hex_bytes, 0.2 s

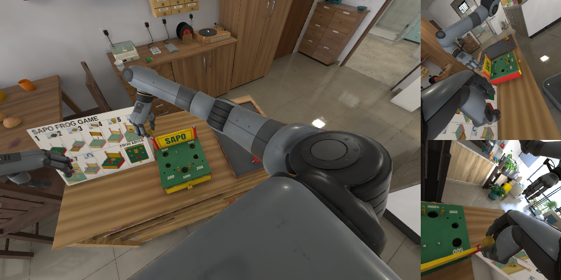R -271 519 423, -1 100 0, -43 0 -90, 21, tips 18 27 124, 25 65 125, 6 63 125, -14 43 57. L -468 440 176, 1 100 -1, -73 0 -68, 35, tips 17 -21 123, 26 -72 125, 6 -73 124, -15 -73 121. Base. Head -33 54. Camera 1597, 0 81 59, 100 0 0

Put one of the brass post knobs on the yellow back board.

7FF7FC83F800800800F03800800800800800800800800800800800800800800800800800800A31800800800800800800800800800800800800800800800800800
